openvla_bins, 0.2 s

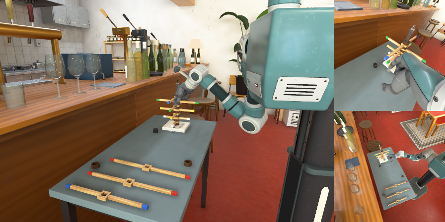R 46 -44 1100, -43 87 25, -7 -30 95, 30, tips 15 16 125, 15 78 126, 7 44 74, -10 40 66, -22 39 60. Base. Camera 1215, 1 -96 -28

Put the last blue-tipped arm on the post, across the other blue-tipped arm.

105 148 94 128 118 125 81 128 128 128 128 128 128 128 128 128 128 128 128 128 128 128 128 128 128
